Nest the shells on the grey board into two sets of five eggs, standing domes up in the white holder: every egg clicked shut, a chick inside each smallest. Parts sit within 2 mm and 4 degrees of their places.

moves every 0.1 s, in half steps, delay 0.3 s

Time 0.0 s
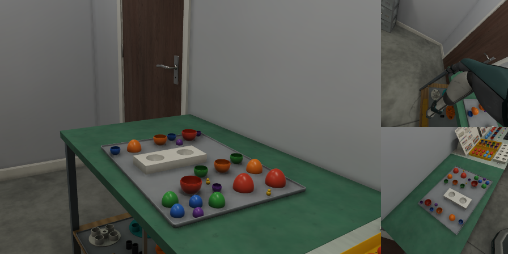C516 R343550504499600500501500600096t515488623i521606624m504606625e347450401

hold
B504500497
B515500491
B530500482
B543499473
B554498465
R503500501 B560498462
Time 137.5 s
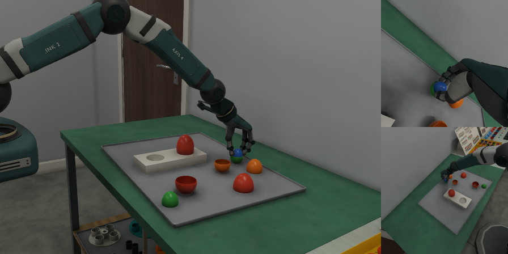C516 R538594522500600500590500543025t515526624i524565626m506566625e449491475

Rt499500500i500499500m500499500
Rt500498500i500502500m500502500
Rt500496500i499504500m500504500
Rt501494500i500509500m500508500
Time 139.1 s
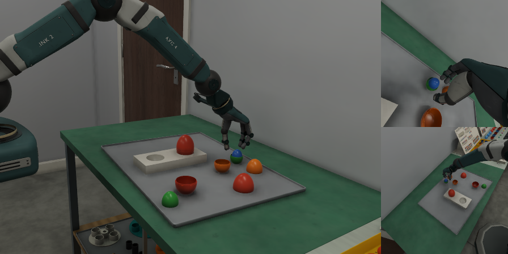C516 R531585511501600501592499539040t515519625i524574626m507574625e442480470

R439500413499512503500
R439500413498512501500
R439500413498512501500
R440500412498514501500
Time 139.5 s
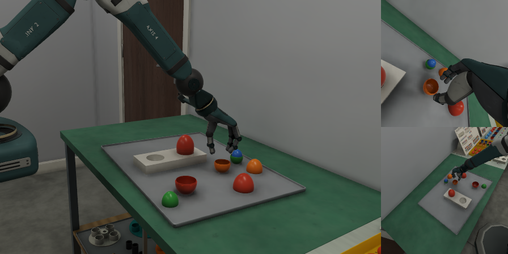C516 R520584496500600500595500533040t515519625i524574626m507574625e434470462

R440500412500516500500
R440500412500516500500
R439500410498516501500
R440502412499518503500
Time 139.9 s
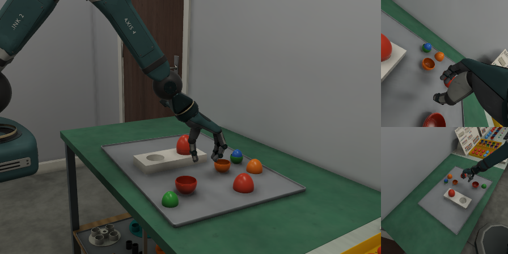C516 R506584476501600501598499522040t515519625i524574626m507574625e426463454

R442504414499518503500
R448508424498516501500
R458512437498514501500
R470514452498512501500
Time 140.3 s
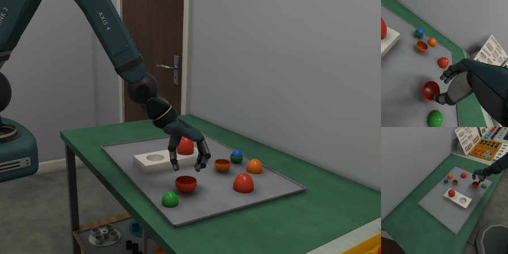C516 R495584461500600501599500511040t515519625i524574626m507574625e419458448

R484516470
R493512485
R499506494
R500502496500502500500
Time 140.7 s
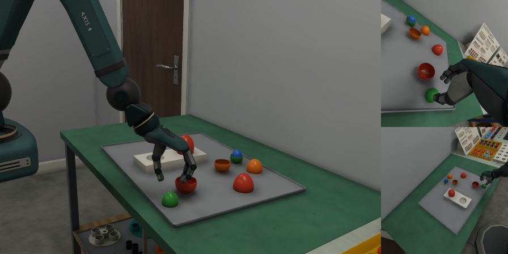C516 R488587451500600500600500503040t515519625i524574626m507574625e417457445

hold
hold
R500508500t500497500i500504500m500504500
R500520500
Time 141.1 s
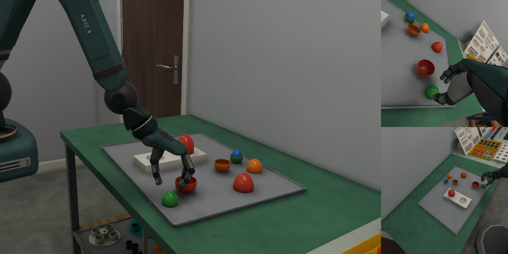C516 R488588450500600500600500502040t515519625i524574626m507574625e418457444

R500532500t500497500
R500540500
R500538500
R500532500
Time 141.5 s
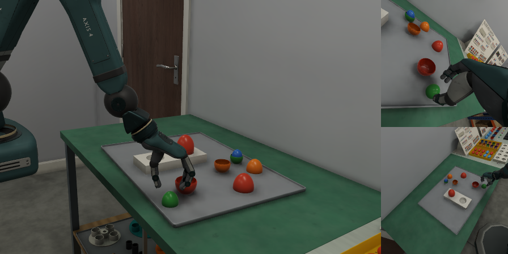C516 R488592450500600500600500502046t515517625i524578626m507577625e422459444

R500522500
R500512500
R500504500
hold
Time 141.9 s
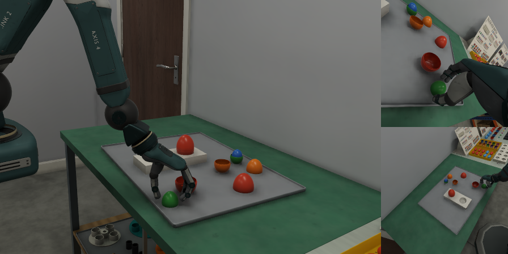C516 R488599450500600500600500502047t515516625i524578626m507578625e429463445

hold
Rt500507500i500494500m500495500
hold
Ri500494500m500495500
Rt500505500i500493500m500495500
Rt500500499i500498500m500495500
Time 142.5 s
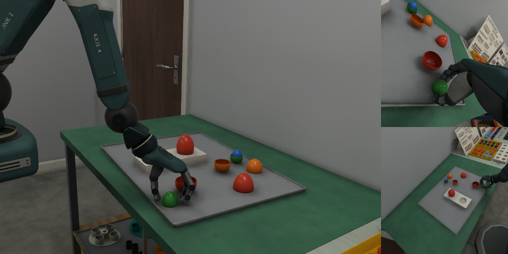C516 R488599450500600500600500502041t515519625i524575626m507575625e429464445

Rt501503499i500497499m500499499
Rt501508498i500497499m500499499
Rt501513498i499495499m500497499
R500496500
R500486500i499494499m499495499
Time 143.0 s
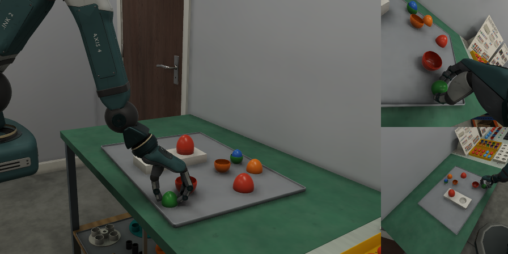C516 R488599450500600500600500502035t515521624i524571626m507571625e429464445

R501470502i499493498
R503454505500498500500
R515444521500494500500m500495498
R534442547500488500500
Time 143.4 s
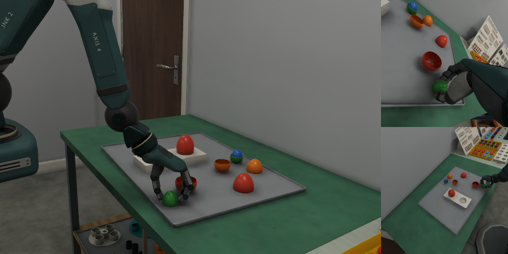C516 R488597450500600500600500502032t515524624i524571626m506571625e426462445

R551452570500482500500
R560466585500480500500
R564480592501480502500
R565488594501482502500
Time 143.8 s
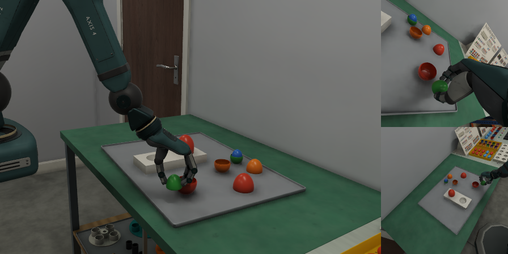C516 R492586456500600500600500508032t515523624i524570625m506570625e419458447

R565494596502482499500
R565498596502484499500
R565500596502484499500
R565500596502486499500
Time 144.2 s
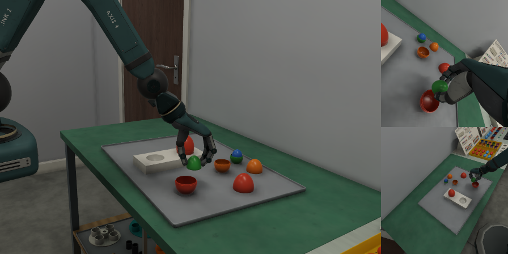C516 R506582474499600500598501522032t515523624i524570625m506570625e425462454

R565500596502486499500
R565500596502488499500
R565502594501488497500
R563504590501488497500t500511498i500495499m500497499
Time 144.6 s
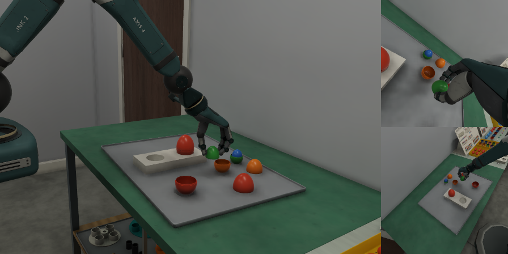C516 R519582494499600500595501532032t515523624i523570625m506570625e434469462

R555506581502490499500
R546512566502494499500
R531516546502496499500
R519516526
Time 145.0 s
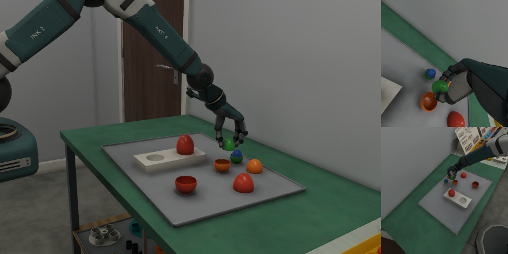C516 R533582515499600499591501541031t515524624i524570625m506571625e442480470

R508512514
hold
hold
hold
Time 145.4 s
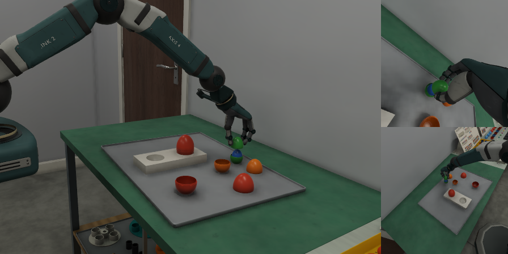C516 R538585521499600500590501543031t514524624i524570625m506571625e446486473

R500510500
R500522500
R500532500
R500534500
